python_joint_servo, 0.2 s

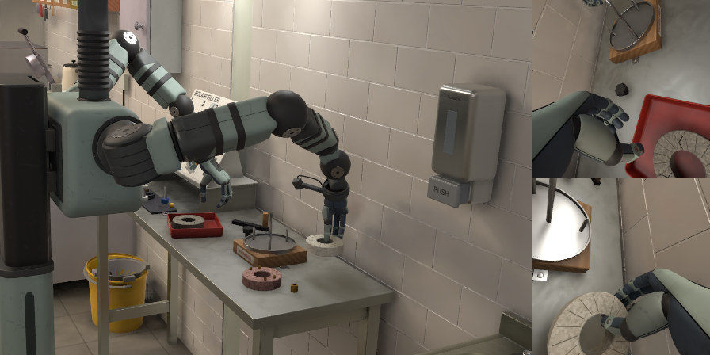R joints 110 19 48 74 37 -21 -69, 587 -123 833, -19 -19 -96, 68 68 -26, 20, tips 13 22 104, 17 55 105, 4 54 105, -11 49 102. L joints 139 42 13 118 17 -5 -72, 449 257 833, -12 16 -98, -72 67 19, 33, tips 13 -16 105, 18 -62 105, 3 -62 105, -10 -62 102. Torso joints 662. Base. Camera -336 -1463 1394, 47 85 -25, 88 -47 5
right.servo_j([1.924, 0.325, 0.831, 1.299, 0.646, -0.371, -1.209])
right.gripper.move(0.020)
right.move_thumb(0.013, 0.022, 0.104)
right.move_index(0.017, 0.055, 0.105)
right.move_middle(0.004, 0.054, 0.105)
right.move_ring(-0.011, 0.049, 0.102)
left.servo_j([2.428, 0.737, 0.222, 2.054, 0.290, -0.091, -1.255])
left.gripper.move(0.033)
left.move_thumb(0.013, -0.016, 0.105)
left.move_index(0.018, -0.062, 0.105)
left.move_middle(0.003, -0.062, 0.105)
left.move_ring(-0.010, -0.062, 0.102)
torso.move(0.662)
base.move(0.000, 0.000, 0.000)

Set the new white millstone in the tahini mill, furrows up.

right.servo_j([1.977, 0.290, 0.929, 1.343, 0.757, -0.365, -1.158])
right.gripper.move(0.005)
right.move_thumb(0.014, 0.048, 0.094)
right.move_index(0.017, 0.041, 0.100)
right.move_middle(0.004, 0.045, 0.101)
right.move_ring(-0.010, 0.047, 0.101)
left.servo_j([2.396, 0.738, 0.250, 2.049, 0.297, 0.004, -1.121])
left.move_thumb(0.012, -0.016, 0.105)
left.move_index(0.018, -0.063, 0.105)
